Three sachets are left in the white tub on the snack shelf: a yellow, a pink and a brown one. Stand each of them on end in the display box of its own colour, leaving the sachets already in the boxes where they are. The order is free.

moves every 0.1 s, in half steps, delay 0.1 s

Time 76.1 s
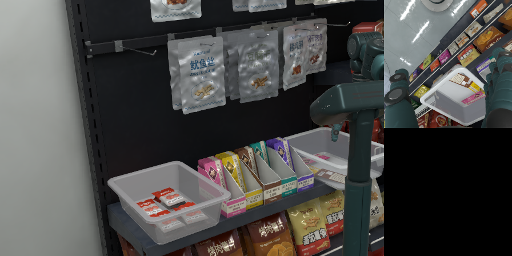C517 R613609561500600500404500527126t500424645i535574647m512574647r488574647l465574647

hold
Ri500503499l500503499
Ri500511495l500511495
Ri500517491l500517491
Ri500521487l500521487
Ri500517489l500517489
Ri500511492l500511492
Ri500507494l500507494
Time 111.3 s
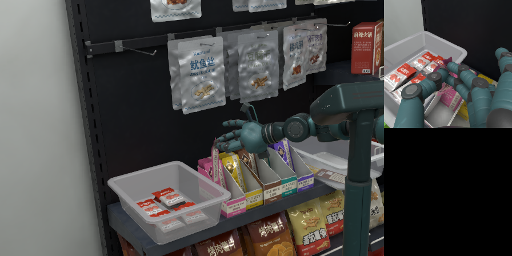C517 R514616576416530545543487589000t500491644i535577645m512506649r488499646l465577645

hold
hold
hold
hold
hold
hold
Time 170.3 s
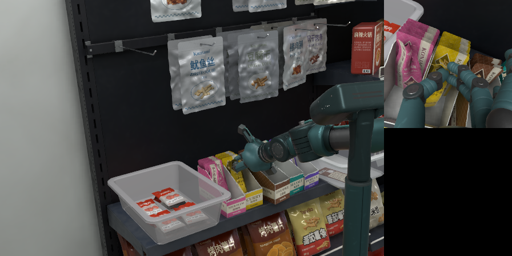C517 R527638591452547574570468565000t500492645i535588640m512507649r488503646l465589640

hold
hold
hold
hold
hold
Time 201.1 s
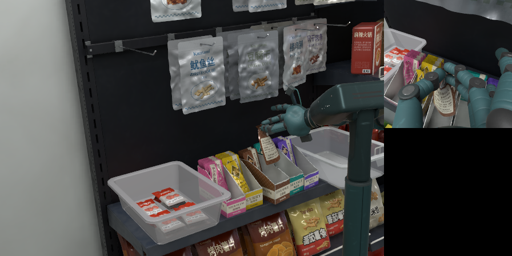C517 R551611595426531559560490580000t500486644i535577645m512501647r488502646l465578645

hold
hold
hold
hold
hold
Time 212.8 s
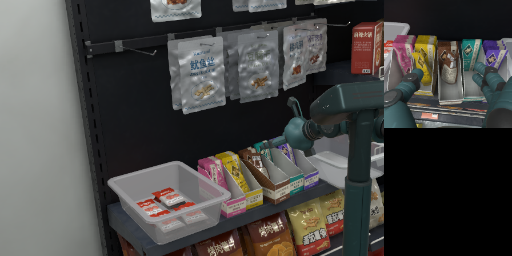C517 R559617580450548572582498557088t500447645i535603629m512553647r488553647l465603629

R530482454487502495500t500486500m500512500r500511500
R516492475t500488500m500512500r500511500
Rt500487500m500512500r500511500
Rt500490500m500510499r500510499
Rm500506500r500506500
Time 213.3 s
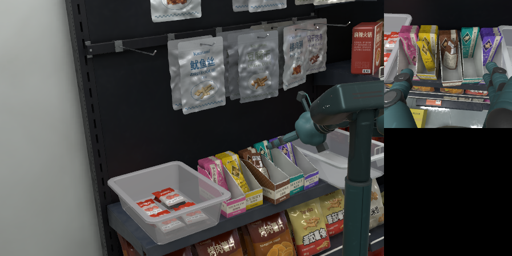C517 R563615573452553570582500557124t500429645i535603629m512572647r488571647l465603629

Rt500494499m500502500r500503500
R500500500
hold
Rt500499500
hold
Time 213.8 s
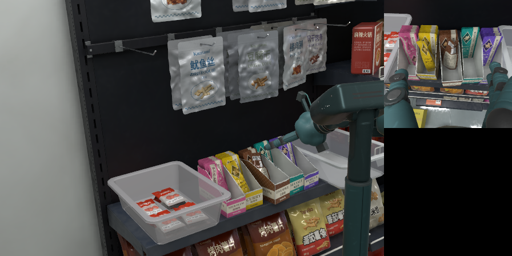C517 R563615573452553570582500557126t500424644i535603629m512574647r488574647l465603629

hold
hold
hold
hold
hold
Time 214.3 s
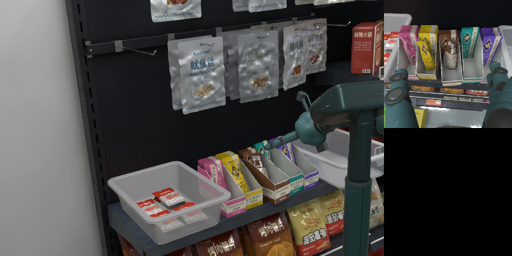C517 R563615573452553570582500557126t500424644i535603629m512574647r488574647l465603629

done
